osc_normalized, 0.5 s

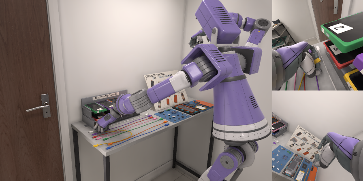R 400 -274 1331, 0 0 -100, 100 0 0, 11, tips 17 28 106, 17 66 108, 6 43 74, -10 40 66. L 527 447 846, 34 -1 -94, 1 -100 2, 9, tips 18 -30 106, 22 -63 108, 6 -45 65, -10 -43 57. Base. Camera -479 1000 1428, 74 -61 -27, -63 -77 1

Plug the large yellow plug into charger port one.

[0.000, 0.000, 0.000, 0.000, 0.000, 0.000, 0.76, 0.000, 0.000, 0.000, 0.000, 0.000, 0.000, 0.000, 0.000, 0.000, 0.000, 0.000, 0.000, 0.000, 0.000, 0.000, 0.000, 0.000, 0.000, 1.00, 0.001, -0.021, -0.002, -0.025, 0.021, -0.009, 0.000, 0.007, 0.057, 0.000, 0.012, 0.056, 0.000, 0.000, 0.000]
